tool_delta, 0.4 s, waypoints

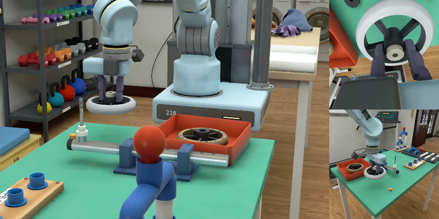R -109 309 1252, 0 100 1, -96 0 29, 31. Camera 1198, 0 26 97, 100 -1 0

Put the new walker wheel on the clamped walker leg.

R611501407500500500469
